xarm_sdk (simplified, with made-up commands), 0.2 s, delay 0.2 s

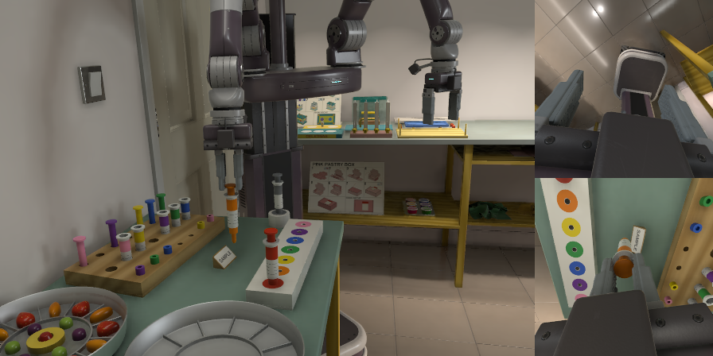R 440 -454 190, 8 -7 -99, -56 -83 1, 23. L 436 204 251, 0 0 -100, 0 -100 0, 94. Base. Camera 1252 -848 450, -83 49 -27, 52 85 -5
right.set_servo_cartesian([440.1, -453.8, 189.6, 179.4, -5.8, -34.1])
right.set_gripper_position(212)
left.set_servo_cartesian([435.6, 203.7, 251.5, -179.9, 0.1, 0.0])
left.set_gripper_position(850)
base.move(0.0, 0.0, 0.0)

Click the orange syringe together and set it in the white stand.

right.set_servo_cartesian([531.6, -430.4, 186.7, 179.5, -6.0, -26.5])
right.set_gripper_position(148)
left.set_servo_cartesian([435.9, 203.4, 251.0, -179.9, 0.2, 0.0])
